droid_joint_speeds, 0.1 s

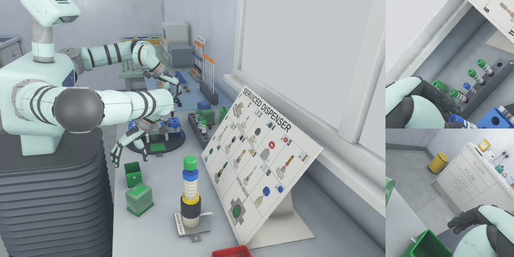R joints 95 82 -90 122 -98 120 8, 327 -284 81, 0 0 -100, -99 -13 0, 74, tips 13 -4 105, 18 83 106, 3 83 106. L joints 99 40 -67 111 101 -119 131, 495 7 162, 0 0 -100, -100 -4 0, 8, tips 13 -27 104, 18 -48 106, 3 -48 105. Torso joints 202. Base. Camera 384 -1005 544, 17 88 -45, 98 -19 -1

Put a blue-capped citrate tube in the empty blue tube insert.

[0.00, 0.00, 0.00, 0.01, 0.00, 0.00, 0.00, 0.09, 0.000, 0.000, 0.000, 0.000, 0.000, 0.000, 0.000, 0.000, 0.000, -0.06, 0.01, 0.00, 0.11, -0.21, 0.04, 0.07, 1.00, 0.000, 0.000, 0.000, 0.000, 0.000, 0.000, 0.000, 0.000, 0.000, 0.000, 0.000, 0.000, 0.00]
